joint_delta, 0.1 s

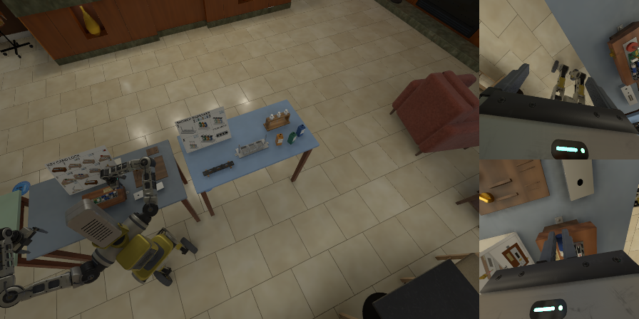R joints 116 45 -114 103 -73 81 -6, 440 -201 130, 0 0 -100, -87 50 0, 13. L joints 150 50 -124 91 125 -105 46, 400 300 335, 0 0 -100, 20 -98 0, 110. Torso joints 395. Base. Camera -641 -262 1642, 30 -38 -87, -79 -61 -1

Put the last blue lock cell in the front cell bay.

R492427528493517497550487 L500500500500500500500500
